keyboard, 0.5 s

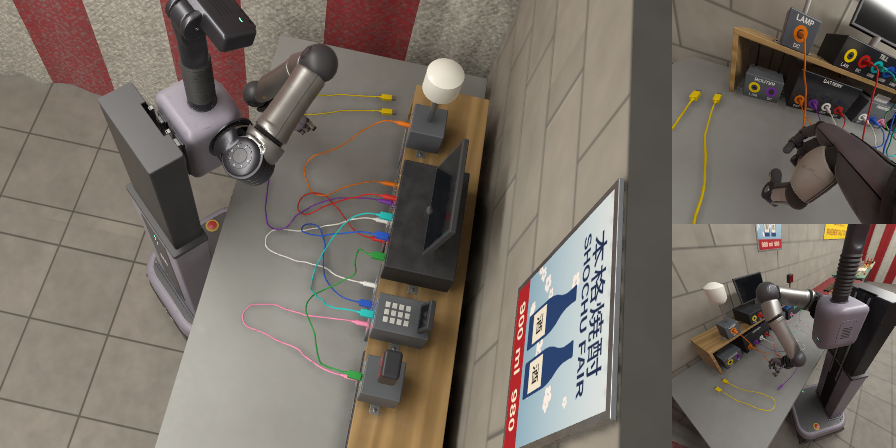R 32 1723 1115, 31 88 36, 78 -2 -62, 15, tips 14 20 91, 14 59 91, 5 37 62, -8 34 55. Base. Camera 1816, 6 91 42, 100 -7 0

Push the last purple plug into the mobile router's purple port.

> a44 f24 s11 q9
